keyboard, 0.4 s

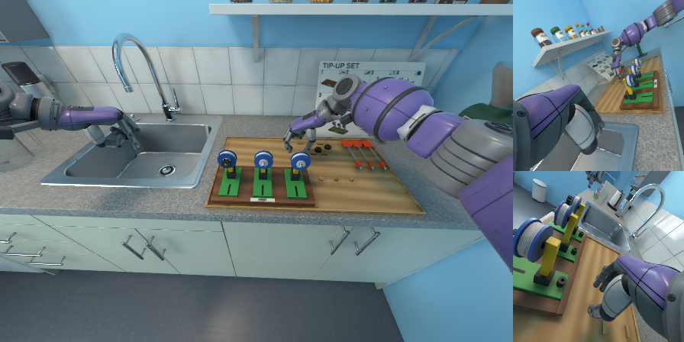R 143 356 479, 0 100 0, -95 0 30, 34, tips 15 22 124, 24 72 125, 7 71 125, -10 40 66. L -318 264 368, 32 94 13, -74 33 -58, 0, tips 21 -44 80, 17 -48 124, 6 -44 74, -10 -40 66. Base. Head 2 44. Camera 425, 0 69 72, 100 0 0

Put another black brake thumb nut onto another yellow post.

R> x1 B 30 -37 -0.1
